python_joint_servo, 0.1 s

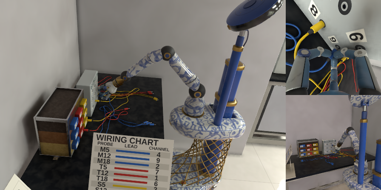R joints 15 37 1 96 1 2 58, 708 -171 50, 68 -18 -71, 14 -92 36, 9, tips 0 -15 132, 8 5 130, -10 8 132. Torso joints 469. Base. Camera 710 1411 990, -17 -85 -50, -99 15 7
arm.servo_j([0.266, 0.652, 0.009, 1.677, 0.011, 0.033, 1.009])
arm.gripper.move(0.009)
arm.move_thumb(0.000, -0.015, 0.132)
arm.move_index(0.008, 0.005, 0.130)
arm.move_middle(-0.010, 0.008, 0.132)
torso.move(0.469)
base.move(0.000, 0.000, 0.000)

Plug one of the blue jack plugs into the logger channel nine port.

arm.servo_j([0.268, 0.653, 0.014, 1.695, 0.012, -0.021, 1.009])
arm.gripper.move(0.000)
arm.move_thumb(0.000, -0.007, 0.127)
arm.move_index(0.003, 0.002, 0.126)
arm.move_middle(-0.003, 0.000, 0.125)
